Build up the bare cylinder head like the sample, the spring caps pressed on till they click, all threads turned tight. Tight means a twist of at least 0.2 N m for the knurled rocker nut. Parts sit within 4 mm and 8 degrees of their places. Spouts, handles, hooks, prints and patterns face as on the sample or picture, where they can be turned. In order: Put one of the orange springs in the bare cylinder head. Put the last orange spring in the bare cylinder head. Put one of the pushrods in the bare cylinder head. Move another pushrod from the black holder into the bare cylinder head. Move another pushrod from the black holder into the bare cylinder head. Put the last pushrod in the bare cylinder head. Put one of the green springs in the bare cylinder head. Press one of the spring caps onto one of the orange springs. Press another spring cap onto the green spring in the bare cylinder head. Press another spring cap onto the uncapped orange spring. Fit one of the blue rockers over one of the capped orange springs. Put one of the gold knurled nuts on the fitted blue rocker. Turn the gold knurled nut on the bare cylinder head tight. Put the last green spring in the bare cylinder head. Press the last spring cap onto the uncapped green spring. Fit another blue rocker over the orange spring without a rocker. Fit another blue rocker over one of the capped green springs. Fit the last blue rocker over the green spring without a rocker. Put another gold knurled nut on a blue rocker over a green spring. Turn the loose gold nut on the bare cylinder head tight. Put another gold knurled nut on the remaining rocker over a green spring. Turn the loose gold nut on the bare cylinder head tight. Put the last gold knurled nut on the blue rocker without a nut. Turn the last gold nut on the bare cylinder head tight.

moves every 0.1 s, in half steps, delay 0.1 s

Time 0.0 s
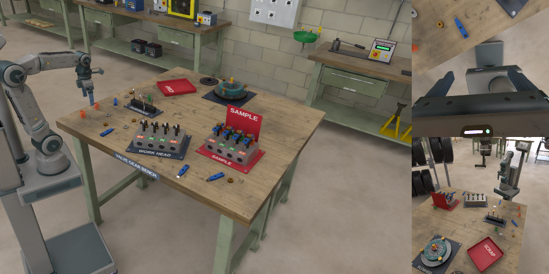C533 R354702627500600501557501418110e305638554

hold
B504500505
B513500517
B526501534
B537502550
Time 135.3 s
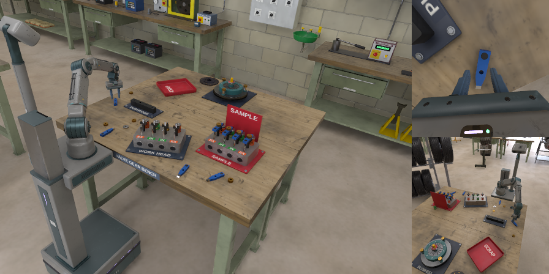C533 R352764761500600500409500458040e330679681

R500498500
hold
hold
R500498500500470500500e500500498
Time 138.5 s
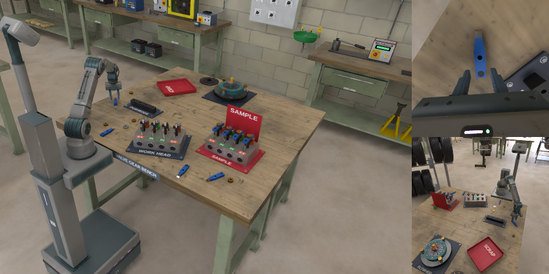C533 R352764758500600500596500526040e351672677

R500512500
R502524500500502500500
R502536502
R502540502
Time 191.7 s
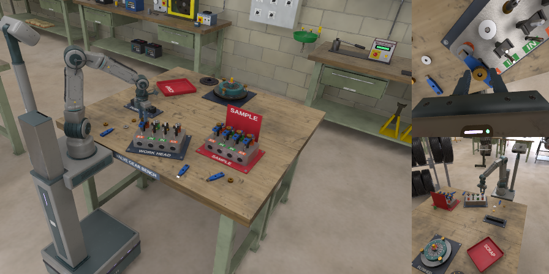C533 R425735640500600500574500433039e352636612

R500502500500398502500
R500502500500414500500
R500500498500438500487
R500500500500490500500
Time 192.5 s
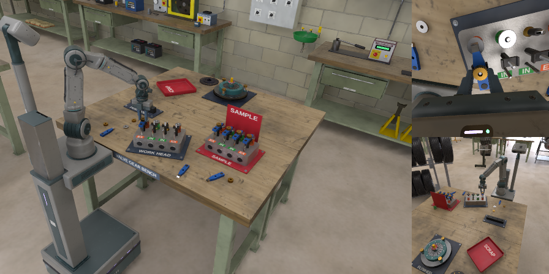C533 R425736639500600500593500463028e352636611

R502500502500606498500
R504502501500608498500
R504502499498608498500
R504500499498606498500
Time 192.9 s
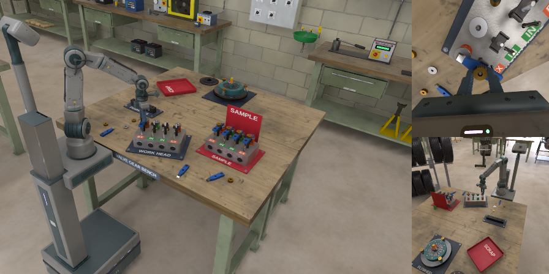C533 R424736640499600500540501408028e352637613

R504502499498606498500e495502515
R504502499498606498500
R504502499498606498500
R504500497498608498500e491502526
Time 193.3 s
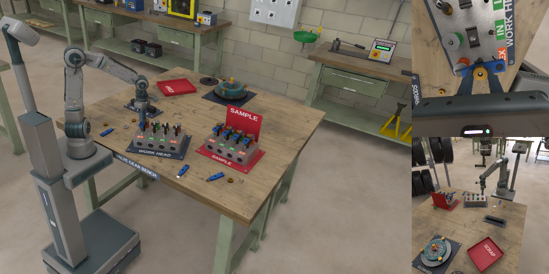C533 R424736640499600501464500407028e351637615

R504500497498608498500
R503500495498606498500
R503500495498606498500e480514567
R503500495498608498500
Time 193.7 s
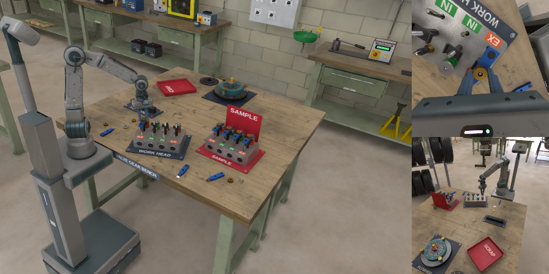C533 R425736640499600501408500460028e348638621

R503500495496608499500
R501500494498606498500
R501500494498604498500
R501500494498590500500
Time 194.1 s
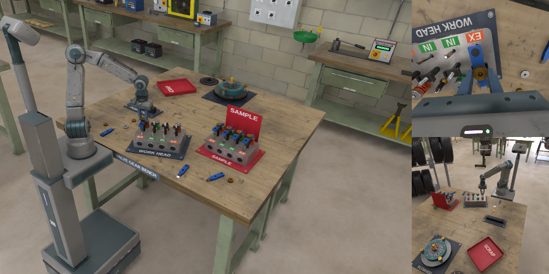C533 R425736640500600501407499536028e344643639

R499500494498568500500
R499500496498538500500
hold
R499500496498504500500
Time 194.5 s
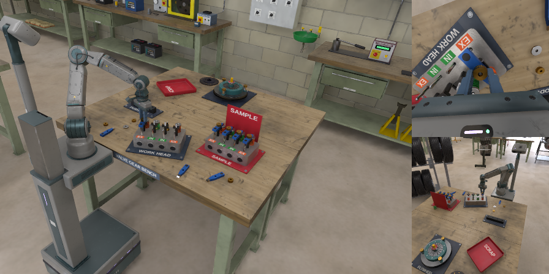C533 R425736640500600501429499570028e342649651

hold
R500500500500500500500
hold
hold
hold
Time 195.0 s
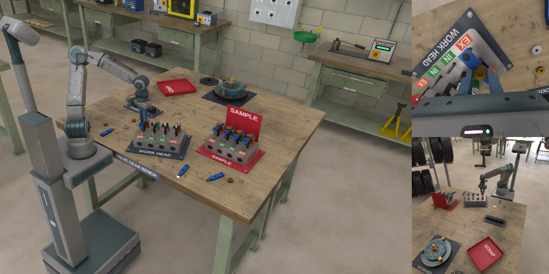C533 R425736640500600501429499570028e342649651

R499500496498476500511
R499498496498448500500
R499498496500424500500
R500498498500406500500
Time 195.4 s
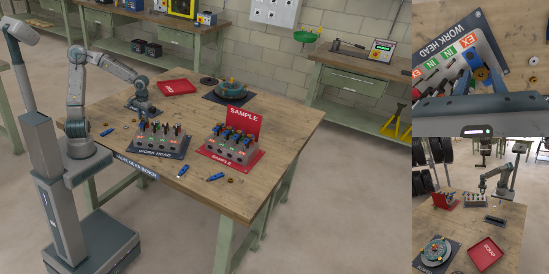C533 R425736640500600501413500550039e343647647

R500498500500400500500
R500498500500398500500
R500498500500398500500
R500498500500398500500
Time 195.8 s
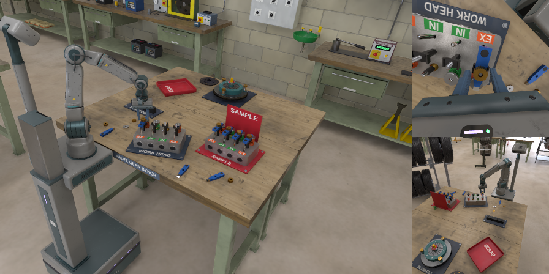C533 R425735640500600500403500476039e346640630

R500500500500398502500
R502500500500400502500
R502500500500400502500
R500500500500398502500
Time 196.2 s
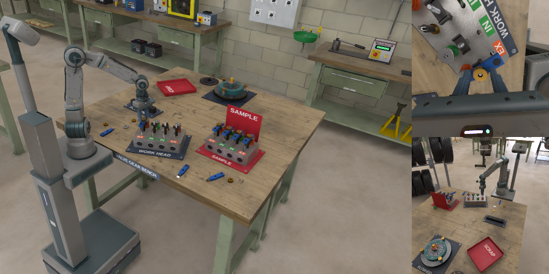C533 R425735640500600500447500415039e350637617

R498500500502398500500
R500500500502398500500
R500500500500398502500
R500502500498398502500
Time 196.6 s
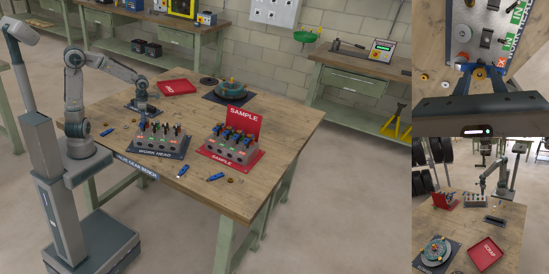C533 R425735639500600500522500402039e351636613

R500502500500398500500
R500500498502398500500
R500500500500398502500
R500502502500400502500
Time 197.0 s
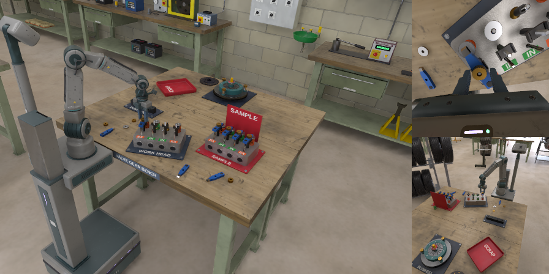C533 R425735639500600500584500445039e352636612

R500504502500414500500
R500502498500440500486
R500500500500490500500
R502500502500540500500
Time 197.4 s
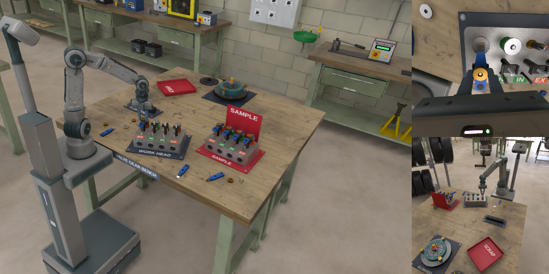C533 R425736640500600500600500496029e352636612

R502500502500576498500e495500507
R502500502500596498500
R502500502500604498500
R502500500500606498500
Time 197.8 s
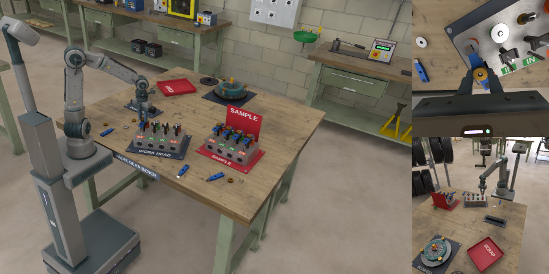C533 R424736640499600500581500442029e352637613

R504500499500606498500
R504500499500606498500
R504500499498608498500e495502515
R504500499498608498500
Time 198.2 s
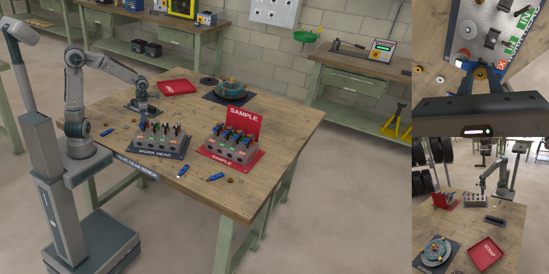C533 R424736640499600501516501401029e352637613

R504500499498606498500e492502520
R504500497498606498500
R504500497498606498500e486504535
R504500497498608498500
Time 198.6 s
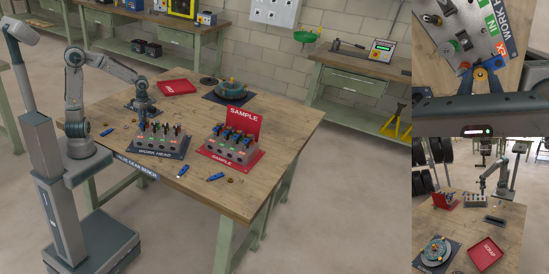C533 R424736640499600501434500425028e349637620

R504500497498608498500
R503500495498606498500
R501500496498606498500
R501500496498608498500
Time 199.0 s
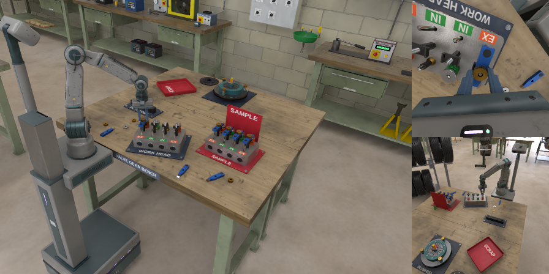C533 R425736640500600501401500484029e346639629

R500500500500492500500
hold
hold
hold
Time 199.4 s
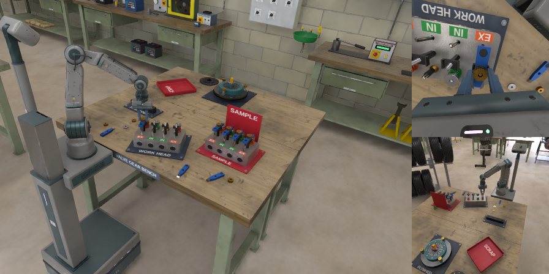C533 R425736640500600502400500490029e345641633

hold
R500500498498502500490
R500500498496506501500
R500500498496514501500
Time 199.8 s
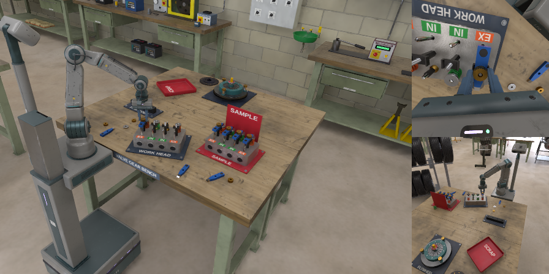C533 R425736640500600501400500490028e345641633

R500500498498520500500
R500500498500516500500
hold
hold
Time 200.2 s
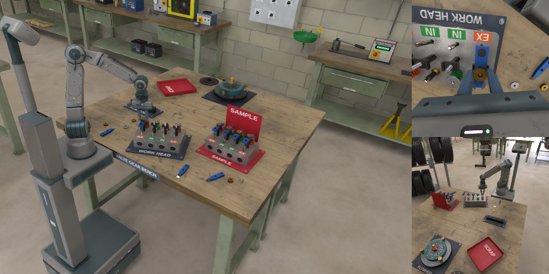C533 R425736640500600500400500498028e345641635

R500500498498506500511
hold
R500500500500504500500
hold
